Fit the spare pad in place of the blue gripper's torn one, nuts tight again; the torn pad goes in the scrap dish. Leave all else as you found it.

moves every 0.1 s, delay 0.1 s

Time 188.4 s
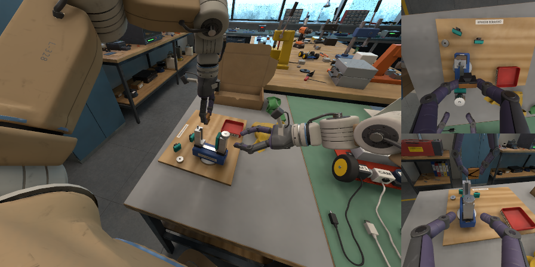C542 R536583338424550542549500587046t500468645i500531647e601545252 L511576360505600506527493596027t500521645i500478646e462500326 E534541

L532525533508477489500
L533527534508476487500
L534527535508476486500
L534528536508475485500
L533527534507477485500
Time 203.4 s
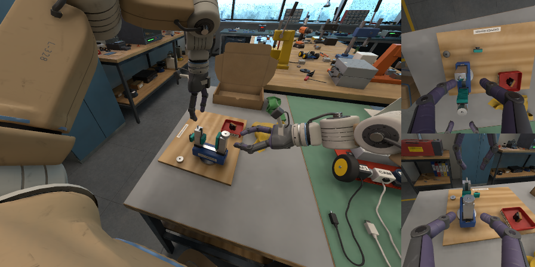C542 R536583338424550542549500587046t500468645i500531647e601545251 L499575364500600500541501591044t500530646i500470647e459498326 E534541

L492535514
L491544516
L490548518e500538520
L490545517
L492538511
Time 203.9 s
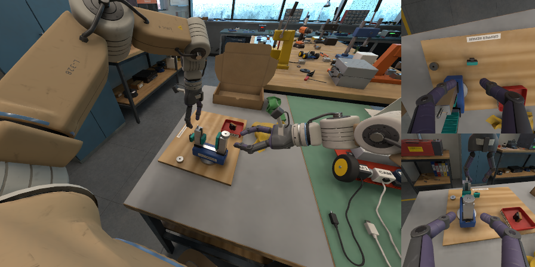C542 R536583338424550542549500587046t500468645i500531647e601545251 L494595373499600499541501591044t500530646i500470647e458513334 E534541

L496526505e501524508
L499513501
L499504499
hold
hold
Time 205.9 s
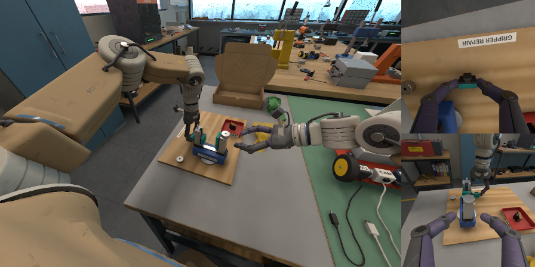C542 R536583337424550542549500587046t500468645i500531647e601545251 L493615376500600500542500591030t500523647i500476648e456526338 E534541

Lt500483493i500527488
Lt500479491i500531486
Li500529487
Lt500478491i500530486
hold
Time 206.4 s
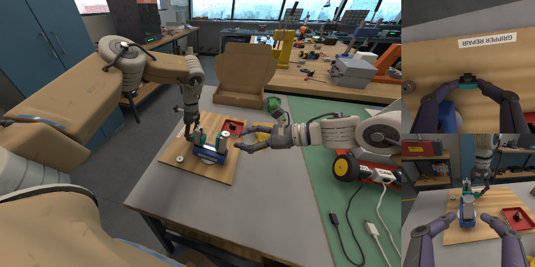C542 R536583337424550542549500587046t500468645i500531647e601545251 L493615376500600500542500591027t500522645i500478646e456526338 E534541

hold
L500487497
L501475497
L502462493
L504454489
L506447486e504469488
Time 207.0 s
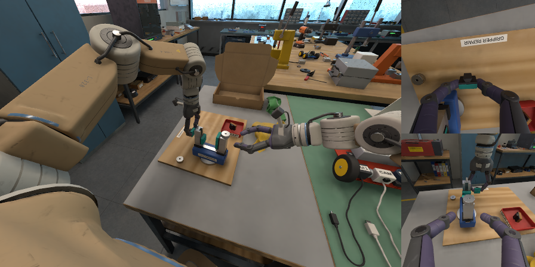C542 R536583337424550542549500587046t500468645i500531647e601545251 L494601374500600500542500591027t500522645i500478646e455518336 E534541

L507446484e509466485
L507445483500499500500e511464482
L508451482e512469481
L510462478e511474482
L513475473e508481486
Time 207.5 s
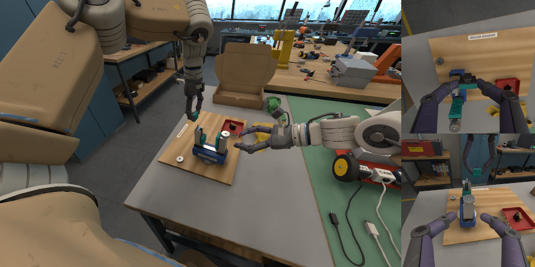C542 R536583338424550542549500587046t500468645i500531647e601545251 L498576366501600501541499591027t500522645i500478646e457500328 E534541

L515487468e505488491
L516495466e503491493
L512503474e503497497
L507507484
L503506493
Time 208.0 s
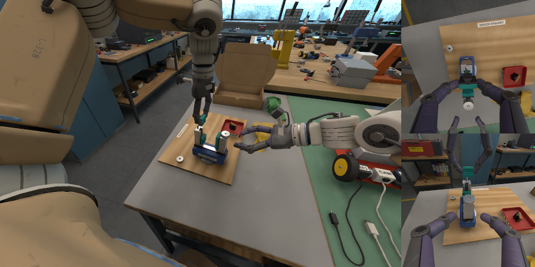C542 R536583338424550542549500587046t500468645i500531647e601545252 L505575353500600500542500591027t500522645i500478646e457496325 E534541

hold
hold
hold
hold
L500508499500499501500
L500515499
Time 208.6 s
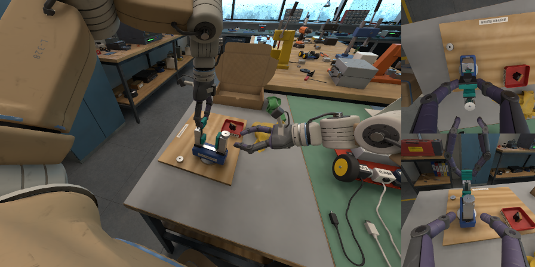C542 R536583338424550542549500587046t500468645i500531647e601545252 L505577353500600500541500591027t500522645i500478646e457497326 E534541

L500515499
L500511499
L500505498
hold
hold
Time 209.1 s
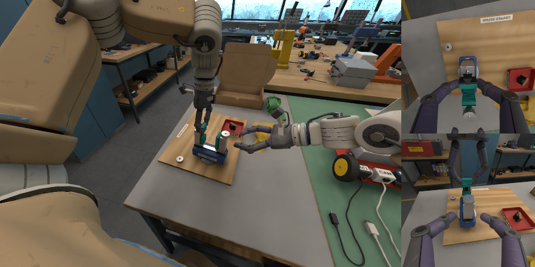C542 R536583338424550542549500587046t500468645i500531647e601545251 L505583353500600500541500591027t500522645i500478646e457500327 E534541

L500507498
L500514498
L500513498
L500508499t500484494i500524491
L500503498t500495499i500508498
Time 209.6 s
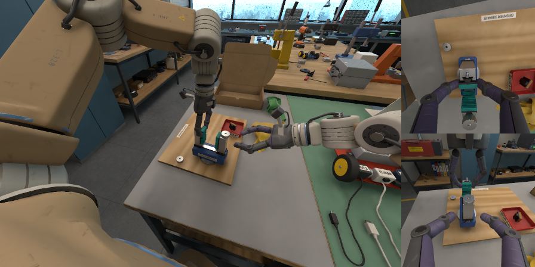C542 R536583338424550542549500587046t500468645i500531647e601545251 L505588353499600500541500591027t500522645i500478646e457503329 E534541

L500500498t500501500i500499500
Lt500503500i500497500
Lt500504500i500496500
Lt500506500i500494500
hold
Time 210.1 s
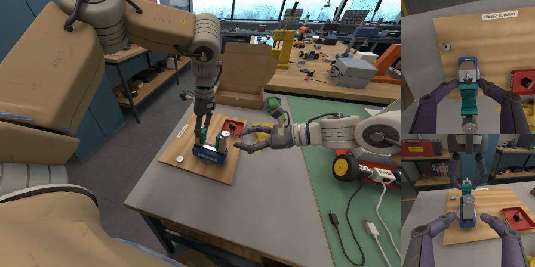C542 R536583338424550542549500587046t500468645i500531647e601545251 L505588353500600500541500591035t500526646i500474646e457503329 E534541

hold
Li500499500
hold
hold
R500499498 L500486498t500498500i500504500
R501500498 L500474498t500491498i500514497
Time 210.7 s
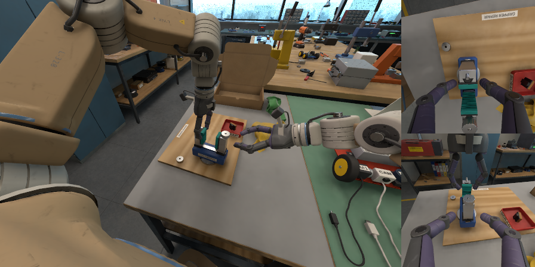C542 R536583338424550542549500587046t500468645i500531647e601545251 L505587353500600500541500591042t500530646i500471646e457502329 E534541

R501500497 L500465498t500496500i500507499
L499465498500499500500t500502501i500497501
L495475496500495500500
L489489494500489501500i500494501
L480499492500478501500e483499502
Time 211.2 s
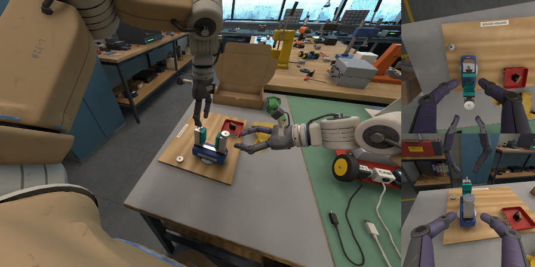C542 R536584337424550542549500587046t500468645i500531647e601545251 L503574352500600500534500594039t500529646i500473647e455496325 E534541

L474507489500468500500e474500503
L473521488500460500500e471509509
L475535489500454500500e475521515
L478543490500451500500e479528518
L478546490500449500500e480531517
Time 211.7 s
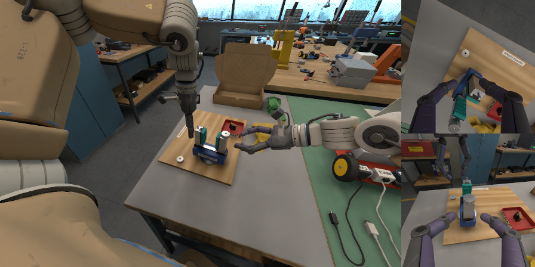C542 R536584337424550542549500587046t500468645i500531647e601545251 L490587348500600500464500593041t500529646i500472647e441503330 E534541

L479543490500451500500e482529514
L481539491500457500500
L486531493500469500500
L491524495500480500500
L497512497500491500500
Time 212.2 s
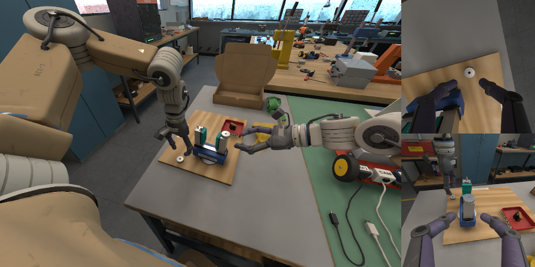C542 R537584337424550542549500587046t500468645i500531647e601545251 L482607344499600500414500551041t500529646i500472647e434515335 E534541

hold
L500499499
hold
hold
hold
L500507499
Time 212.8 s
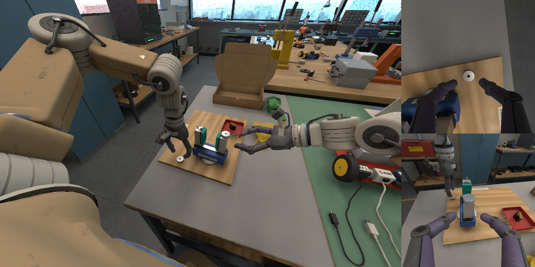C542 R537584337424550542549500587046t500468645i500531647e601545251 L482608344499600500413500549041t500529646i500472647e433516335 E534541

L500515500
L499517500500500499500
L500515499
L500512498
L500508498501500500500
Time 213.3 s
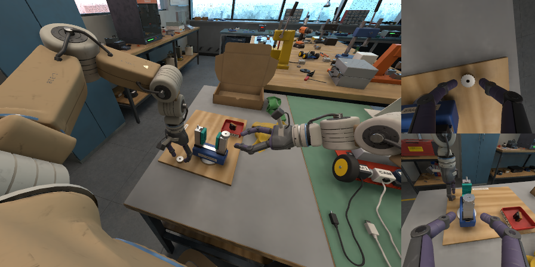C542 R537584337424550542549500587046t500468645i500531647e601545251 L481616345500600499413500549041t500529646i500472647e434521337 E534541

L500503499
L500500499
hold
Lt500494500i500505500
hold
Lt500494500i500505500
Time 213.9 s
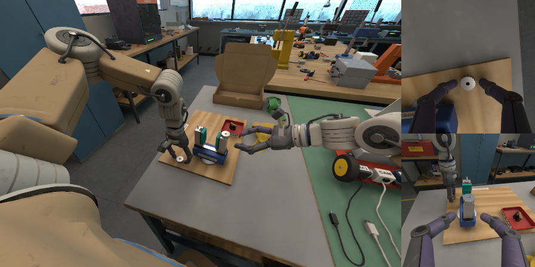C542 R537584337424550542549500587046t500468645i500531647e601545251 L481618345500600500413500549036t500526646i500474647e434522337 E534541

Lt500494500i500505500
Lt500494500i500505500
Lt500499500i500505500
Lt500497499i500504499
Lt500493497i500510496
Lt500489496i500514495
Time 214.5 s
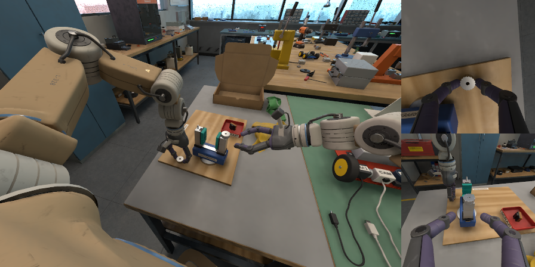C542 R537584337424550542549500587046t500468645i500531647e601545251 L481618345500600500413500549026t500521647i500479647e434522337 E534541

Lt500489496i500514495
Lt500489496i500515495
hold
hold
R493504503 L500486498500499500500
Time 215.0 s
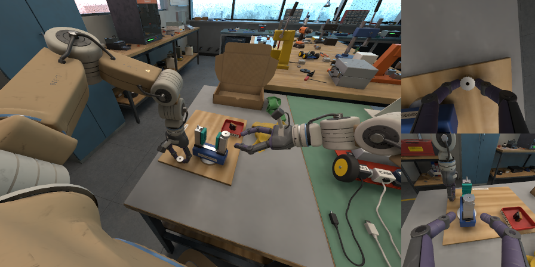C542 R537584337424550542549500587046t500468645i500531647e601545251 L481618345500600500413500549024t500520646i500479646e434522337 E534541

R484509508 L501473499500496500500
R476514511 L503460500500485500500
R475515512 L505452501500472500500
R480513510t500509499i500485497 L508444502500460500500e506469488
R486508506t500504501i500495500 L510441503500453501500e511461484
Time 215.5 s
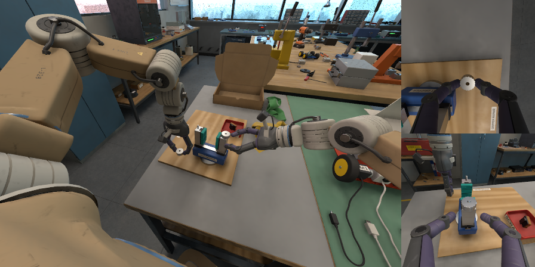C542 R526591343424550542548500587042t500470645i500529646e590548257 L483598346501600500401501515024t500520646i500479646e433512333 E534541

R493503502t500504500i500496500 L510441503500452501500e513460481
Rt500503501i500497501 L510447503499456500500e514465481
R500499498t500504500 L514460506499460500500e520474485
Rt500504500i500496500 L519474510500464500500e528486492
Rt500505500i500495500 L526488514500467500500e535497499
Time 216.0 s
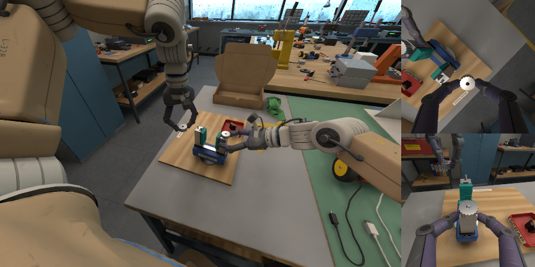C542 R524592345424550542549500587028t500477646i500522647e587548258 L490575350500600500418500442024t500520646i500479646e441496325 E534541

Rt500506498i500491497 L530496516500469500500e539502501
Rt500520492i500471487 L525503512501477500500e533502500
Rt500532483i500456472 L514507506501487500500
Rt500536480i500452467 L506505502501494500500
Rt500536479i500452466 L502502499
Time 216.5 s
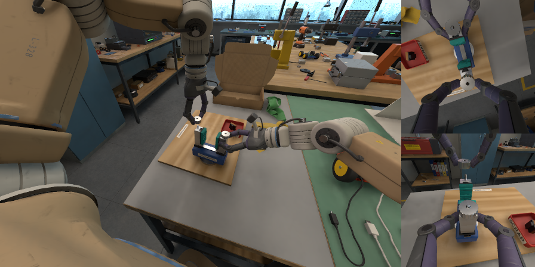C542 R524592345424550542549500587023t500479645i500519646e587548258 L500576355500600500443500418024t500520646i500479646e454497325 E534541

Rt500535480
L500499498
L500498498500500499500
hold
hold
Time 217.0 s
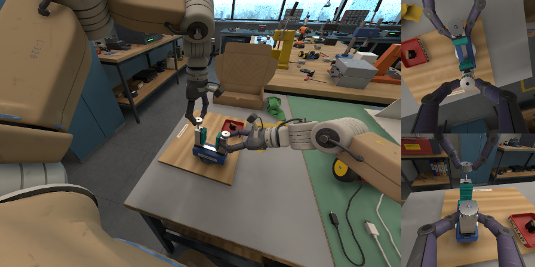C542 R524592345424550542549500587023t500480645i500519646e587548258 L500576355501600500444500417024t500520646i500479646e453497326 E534541

L500499498
L500499498500498501500
L500500498500490501500
L500502498500481500500
L500503498500476500500
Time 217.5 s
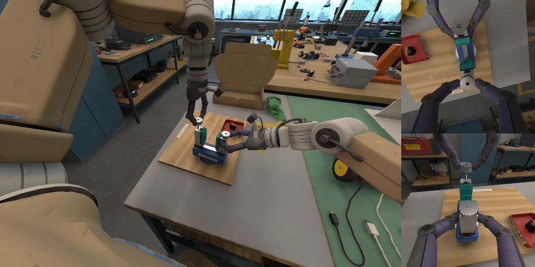C542 R524592345424550542549500587023t500480645i500519646e587548258 L500577355500600500456500410024t500520646i500479646e453498326 E534541

L499504498500476500500
L500505498501484500500
L500507498501493500500
L500508498
L500509498500504500500
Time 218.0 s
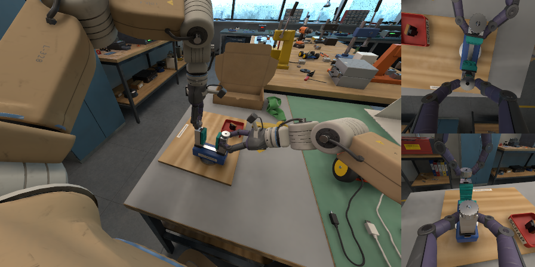C542 R524592345424550542549500587023t500480645i500519646e587548258 L500581355500600500478500402024t500520646i500479646e453501329 E534541

L500505498500523500500e504499499
L500501498500544500500e505494495
L500499498500555500500
L500499498500557500500
L500499498500558500500
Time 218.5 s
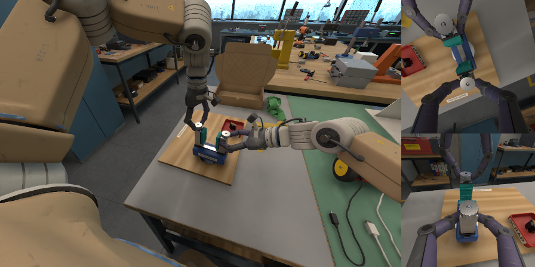C542 R524592345424550542549500587023t500480645i500519646e587548258 L500582355500600500414500449024t500519646i500479646e453499327 E534541

L500499498500557500500e504503502
L500499498500558500500
L500499498500556500500e504504503
L500499498500557501500
L500499498500558501500e504503502
